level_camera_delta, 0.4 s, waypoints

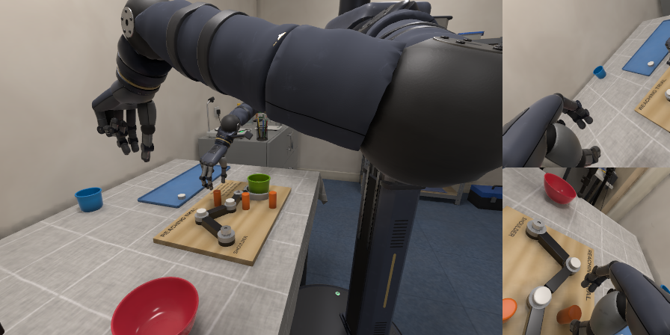R -133 336 825, 0 100 0, -62 0 -79, 52, tips 15 13 125, 24 80 126, 6 81 126, -10 40 62, -21 39 56. L -211 110 438, -11 99 9, 78 14 -62, 35, tips 15 -21 125, 24 -72 126, 6 -72 126, -10 -40 66, -21 -39 60. Base. Camera 1185, -1 32 95, 100 2 0

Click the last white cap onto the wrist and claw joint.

R373518583500500500501t500500500i500500500m500500500r500500504l500500503 L500500500t500501500i500500500m500500500r500499500l500500500 B500500500
